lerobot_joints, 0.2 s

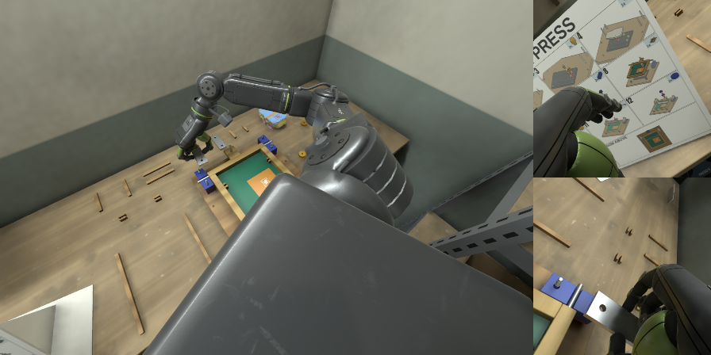R joints 37 60 -37 100 91 -70 -42, 452 -272 895, 0 -1 -100, 40 91 -1, 15, tips 17 26 107, 17 66 108, 6 45 63, -10 42 56, -22 41 51. L joints -15 52 36 132 74 -88 -5, 331 357 969, -1 -1 -100, -91 42 0, 96, tips 15 12 123, 21 -106 124, 4 -106 125, -13 -107 122, -28 -104 102. Torso joints 428. Base. Head -57 57. Camera 59 -58 1383, 29 -45 -84, -84 -54 0
{"right_j1.pos": 36.9, "right_j2.pos": 59.7, "right_j3.pos": -36.8, "right_j4.pos": 100.0, "right_j5.pos": 90.7, "right_j6.pos": -69.6, "right_j7.pos": -42.1, "right_grip.pos": 16, "right_thumb_x.pos": 17.2, "right_thumb_y.pos": 25.6, "right_thumb_z.pos": 106.8, "right_index_x.pos": 17.3, "right_index_y.pos": 66.1, "right_index_z.pos": 108.2, "right_middle_x.pos": 6.4, "right_middle_y.pos": 45.1, "right_middle_z.pos": 62.6, "right_ring_x.pos": -10.1, "right_ring_y.pos": 42.2, "right_ring_z.pos": 56.2, "right_little_x.pos": -21.7, "right_little_y.pos": 41.3, "right_little_z.pos": 50.8, "left_j1.pos": -15.3, "left_j2.pos": 51.8, "left_j3.pos": 36.2, "left_j4.pos": 132.5, "left_j5.pos": 73.9, "left_j6.pos": -88.5, "left_j7.pos": -4.8, "left_grip.pos": 100, "left_thumb_x.pos": 15.0, "left_thumb_y.pos": 12.0, "left_thumb_z.pos": 123.1, "left_index_x.pos": 21.1, "left_index_y.pos": -105.7, "left_index_z.pos": 124.2, "left_middle_x.pos": 4.0, "left_middle_y.pos": -106.2, "left_middle_z.pos": 125.3, "left_ring_x.pos": -12.6, "left_ring_y.pos": -106.9, "left_ring_z.pos": 121.5, "left_little_x.pos": -28.2, "left_little_y.pos": -104.4, "left_little_z.pos": 102.2, "t1.pos": 427.8, "forward.pos": 0.0, "left.pos": 0.0, "turn_left.pos": 0.0, "pan.pos": -57.2, "tilt.pos": 57.4}

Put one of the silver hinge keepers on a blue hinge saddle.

{"right_j1.pos": 33.5, "right_j2.pos": 61.1, "right_j3.pos": -37.3, "right_j4.pos": 108.3, "right_j5.pos": 89.3, "right_j6.pos": -67.3, "right_j7.pos": -38.2, "right_grip.pos": 1, "right_thumb_x.pos": 16.7, "right_thumb_y.pos": 33.6, "right_thumb_z.pos": 102.8, "right_index_x.pos": 19.5, "right_index_y.pos": 55.6, "right_index_z.pos": 103.9, "right_middle_x.pos": 6.4, "right_middle_y.pos": 44.3, "right_middle_z.pos": 63.2, "right_ring_x.pos": -10.6, "right_ring_y.pos": 41.7, "right_ring_z.pos": 56.8, "right_little_x.pos": -21.3, "right_little_y.pos": 41.3, "right_little_z.pos": 50.7, "left_j1.pos": -15.3, "left_j2.pos": 51.8, "left_j3.pos": 36.2, "left_j4.pos": 132.5, "left_j5.pos": 73.9, "left_j6.pos": -88.5, "left_j7.pos": -4.8, "left_grip.pos": 100, "left_thumb_x.pos": 15.0, "left_thumb_y.pos": 12.0, "left_thumb_z.pos": 123.1, "left_index_x.pos": 21.1, "left_index_y.pos": -105.6, "left_index_z.pos": 124.2, "left_middle_x.pos": 4.0, "left_middle_y.pos": -106.2, "left_middle_z.pos": 125.3, "left_ring_x.pos": -12.6, "left_ring_y.pos": -106.9, "left_ring_z.pos": 121.5, "left_little_x.pos": -28.2, "left_little_y.pos": -104.3, "left_little_z.pos": 102.2, "t1.pos": 427.9, "forward.pos": 0.0, "left.pos": 0.0, "turn_left.pos": 0.0, "pan.pos": -57.2, "tilt.pos": 57.3}
